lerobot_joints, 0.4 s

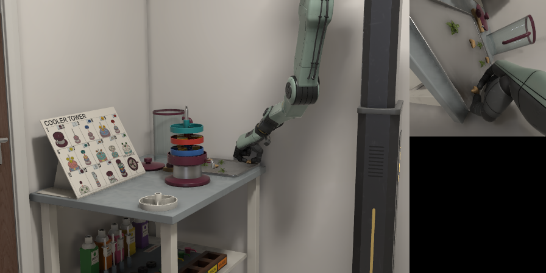R joints 58 13 60 34 -37 -90, 441 -464 14, 1 -47 -88, 100 4 0, 6, tips 22 37 128, 24 72 130, 8 52 85, -14 49 75. Torso joints 832. Camera -238 1842 548, 35 -92 -17, -93 -36 -1
{"j1.pos": 58.1, "j2.pos": 13.2, "j3.pos": 60.2, "j4.pos": 33.8, "j5.pos": -36.9, "j6.pos": -90.5, "grip.pos": 5, "thumb_x.pos": 22.3, "thumb_y.pos": 37.2, "thumb_z.pos": 128.1, "index_x.pos": 24.0, "index_y.pos": 71.9, "index_z.pos": 130.4, "middle_x.pos": 8.3, "middle_y.pos": 52.1, "middle_z.pos": 84.5, "ring_x.pos": -13.5, "ring_y.pos": 48.5, "ring_z.pos": 74.8, "t1.pos": 832.5}

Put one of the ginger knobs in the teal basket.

{"j1.pos": 55.1, "j2.pos": 6.8, "j3.pos": 77.4, "j4.pos": 25.2, "j5.pos": -44.8, "j6.pos": -78.3, "grip.pos": 2, "thumb_x.pos": 22.3, "thumb_y.pos": 38.5, "thumb_z.pos": 127.3, "index_x.pos": 24.2, "index_y.pos": 69.2, "index_z.pos": 129.1, "middle_x.pos": 8.3, "middle_y.pos": 52.5, "middle_z.pos": 81.6, "ring_x.pos": -13.5, "ring_y.pos": 49.5, "ring_z.pos": 72.4, "t1.pos": 832.5}
